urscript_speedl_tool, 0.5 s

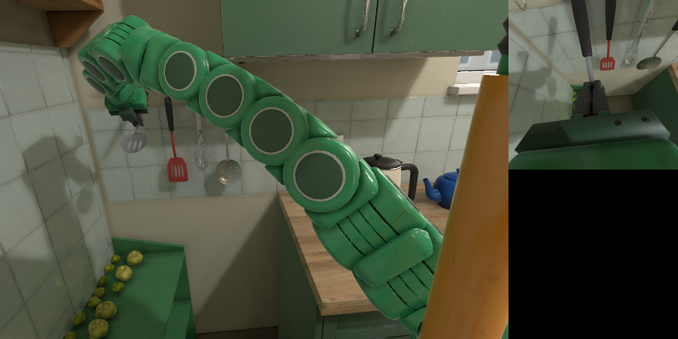R -343 138 811, -12 64 76, 99 -1 17, 8. Camera 513, -1 35 94, 100 3 0

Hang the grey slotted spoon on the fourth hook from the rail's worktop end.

speedl(in_tool([0.030, -0.035, 0.031, 0.07, 0.02, -0.04]), a=5)
rq_move(255)
